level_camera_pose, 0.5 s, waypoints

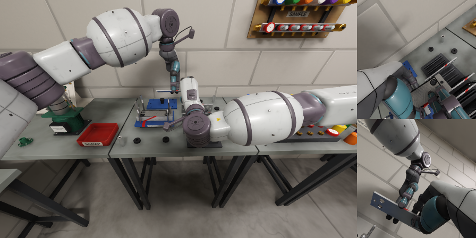R 32 226 516, -2 38 92, -1 -92 38, 1, tips 22 45 153, 30 66 154, 6 67 154. L -20 236 546, 1 87 -50, -6 -49 -87, 52, tips 21 -21 153, 30 -93 154, 6 -94 154. Base. Head -1 37. Camera 1229, 0 61 79, 100 0 0
R508557379498538592499408538001t500500500i500500500m500500500 L495559387501587450494451413052t500500500i500500500m500500500 B500500500 E500500

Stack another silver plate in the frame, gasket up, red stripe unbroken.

R511554374498539592499408539011t500494500i500507500m500507500 L495559387501587450494451413037t501483497i499512498m500507499
